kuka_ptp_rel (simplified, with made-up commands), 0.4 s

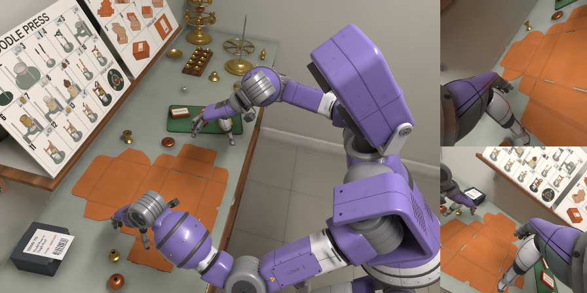R joints 105 29 -56 120 54 -113 71, 487 -57 296, 0 0 -100, 100 0 0, 96, tips 15 -12 123, 21 106 124, 4 106 125, -13 107 122. L joints 74 23 -23 77 38 -82 -15, 639 201 92, -5 13 -99, -86 50 11, 96, tips 15 12 123, 21 -106 124, 4 -106 125, -13 -107 122. Torso joints 410. Base. Camera 326 689 1000, 13 -71 -69, -96 -26 8

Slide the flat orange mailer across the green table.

R: PTP_REL {A1 0.59, A2 6.20, A3 -4.52, A4 -0.66, A5 1.50, A6 8.70, A7 -3.76}
R: GRIP(89.0)
R: SET_thumb({thumb_x 0.0, thumb_y 8.5, thumb_z 1.0})
R: SET_index({index_x 0.0, index_y -8.5, index_z 1.0})
R: SET_middle({middle_x 0.0, middle_y -9.0, middle_z 0.0})
R: SET_ring({ring_x 0.0, ring_y -9.0, ring_z 0.0})
L: PTP_REL {A1 -0.13, A2 -0.03, A3 -0.09, A4 0.00, A5 -0.08, A6 0.19, A7 0.04}
L: GRIP(88.9)
L: SET_thumb({thumb_x 0.0, thumb_y -8.5, thumb_z 1.0})
L: SET_index({index_x 0.0, index_y 8.5, index_z 1.0})
L: SET_middle({middle_x 0.0, middle_y 9.1, middle_z 0.0})
L: SET_ring({ring_x 0.0, ring_y 9.1, ring_z 0.0})
